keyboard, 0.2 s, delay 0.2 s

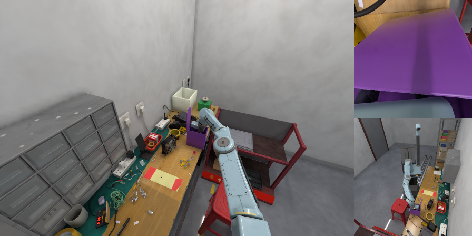R 168 702 786, -15 98 13, 92 19 -35, 39. Base. Camera 1557, 0 58 82, 100 0 0

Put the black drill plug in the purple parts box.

> f2 x39
